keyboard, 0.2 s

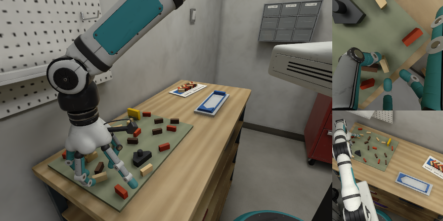R -183 336 342, 0 100 0, -74 0 -68, 49, tips 0 -32 147, 109 -35 133, 19 26 146, -19 26 146, -109 -35 133. Base. Camera 1207, -1 45 90, 100 3 0

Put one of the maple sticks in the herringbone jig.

> d2 r8 w1 q2 x2 thumb 0 1 0 middle -1 -1 0 ring 1 -1 0
